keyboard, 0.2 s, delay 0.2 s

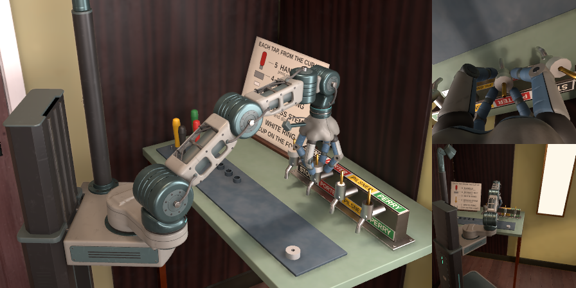R 274 878 1540, 0 100 0, 55 0 83, 45, tips 0 -32 158, 32 0 157, 0 32 157, -32 0 157. Base. Camera 1011, -1 46 89, 100 2 0

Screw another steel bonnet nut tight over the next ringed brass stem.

> q23
